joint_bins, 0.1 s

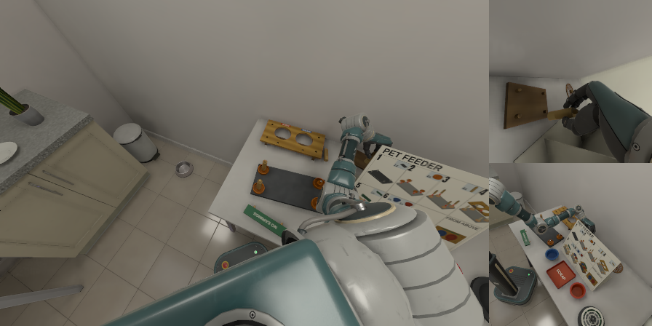R joints 16 27 41 68 -46 -82 43, 290 -706 111, -47 -16 -87, -9 -97 23, 14, tips 15 30 124, 24 59 126, 6 59 125, -10 41 58, -21 40 53. Torso joints 840. Base. Camera 115 -30 725, 47 -17 -86, -35 -94 0

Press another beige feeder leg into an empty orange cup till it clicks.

124 119 125 146 128 122 122 0 128 128 128 128 128 128 128 128 128 128 128 128 128 128 128 128 128 128 128
